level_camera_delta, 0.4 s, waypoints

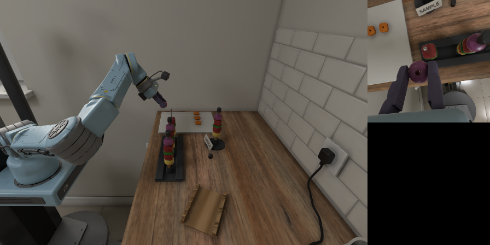R -83 304 671, 62 79 1, 2 0 -100, 29. Camera 503, 0 50 87, 100 -1 0

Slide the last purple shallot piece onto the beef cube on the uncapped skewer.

R500495488500501500494
